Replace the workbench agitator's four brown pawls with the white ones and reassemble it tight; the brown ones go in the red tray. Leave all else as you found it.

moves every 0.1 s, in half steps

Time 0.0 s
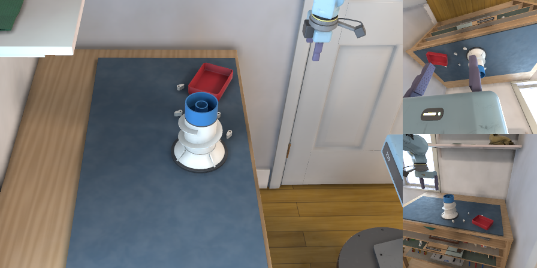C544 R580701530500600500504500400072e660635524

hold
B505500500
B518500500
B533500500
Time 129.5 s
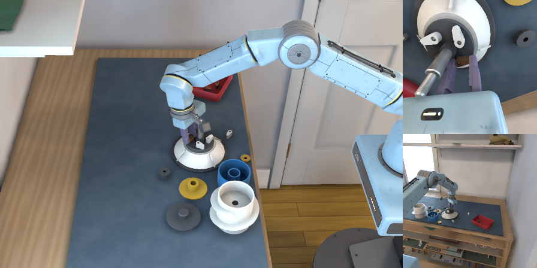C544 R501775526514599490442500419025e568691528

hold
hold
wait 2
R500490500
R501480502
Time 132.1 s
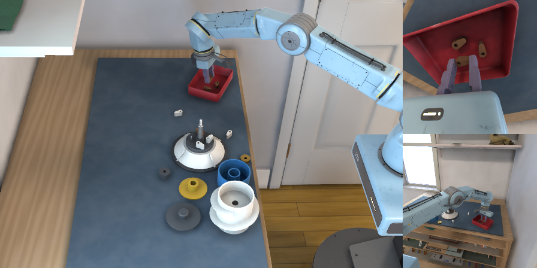C544 R516783607516598493460500408024e576711571

R502520506
R499512502
R500506500500498500500
hold
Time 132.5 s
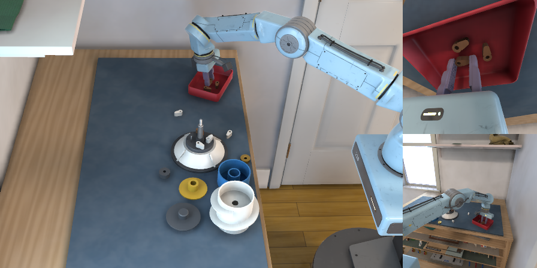C544 R516786608516598493460500408024e575713571

hold
hold
R500500500500500500510
R500500500500500500508
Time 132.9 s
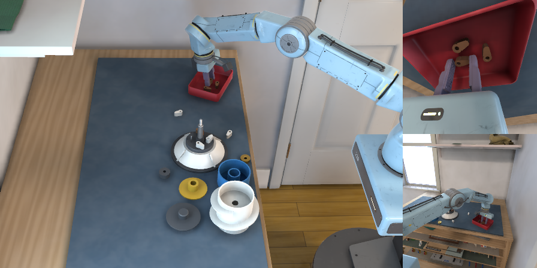C544 R517786608516598493461500408033e575713571

hold
hold
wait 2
R497500497
R497496495
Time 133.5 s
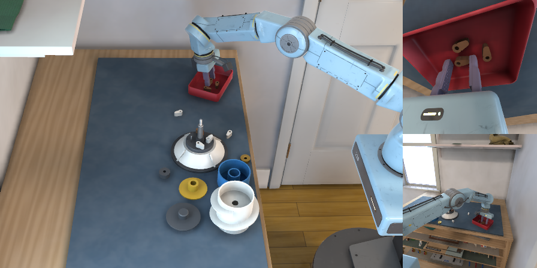C544 R516786608516598493461500408032e575713571

R499488496
R501474498
R504458484500502500500
R507446465
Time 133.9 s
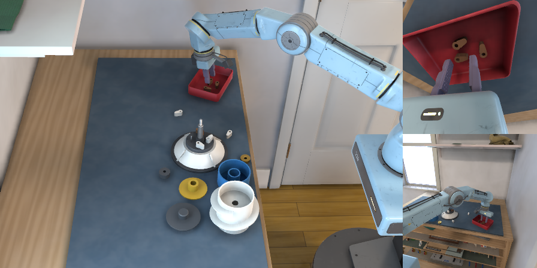C544 R517781606516598493460500408032e576708570

R514458436499502498500
R522480411499504496500
R523496394499504496500e516424460
R526498387499504496500
